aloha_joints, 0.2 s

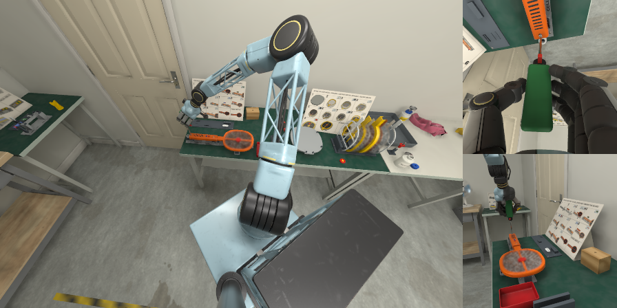R joints 51 50 57 111 -57 18 -89, 795 -12 219, 46 32 -83, -57 82 0, 36, tips 0 -32 175, 30 24 178, 0 26 178, -30 22 178. Torso joints 572. Camera -1 163 912, 48 -32 -82, -55 -83 0
[0.894, 0.879, 0.999, 1.934, -0.986, 0.312, -1.545, 0.23, 0.000, -0.032, 0.175, 0.030, 0.024, 0.178, 0.000, 0.026, 0.178, -0.030, 0.022, 0.178, 0.572]

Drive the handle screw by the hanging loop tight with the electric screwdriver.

[0.885, 0.881, 0.984, 1.934, -0.993, 0.307, -1.540, 0.14, 0.000, -0.002, 0.164, 0.030, 0.006, 0.172, 0.000, 0.009, 0.172, -0.030, 0.007, 0.172, 0.572]
